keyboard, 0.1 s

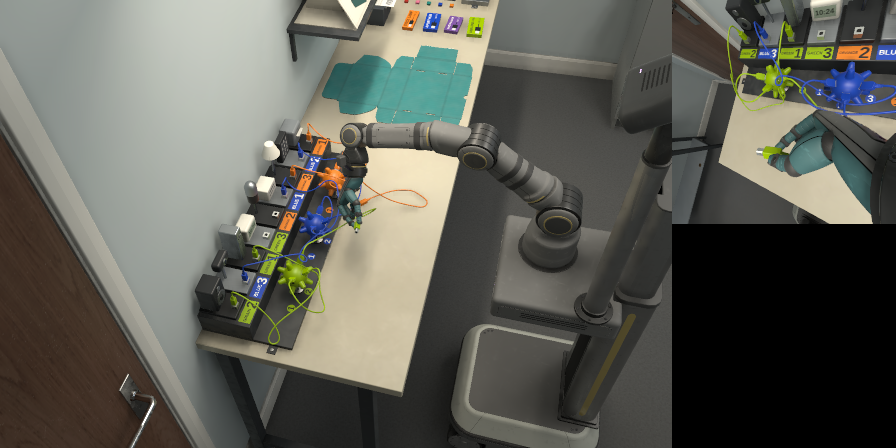R -34 1286 1076, 35 36 -86, -61 79 8, 1, tips 14 30 104, 14 49 105, 6 38 52. Base. Camera 1491, -5 77 64, 100 7 0

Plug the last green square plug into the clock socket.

> d6 r4 w6 i6 e3 l4 x1
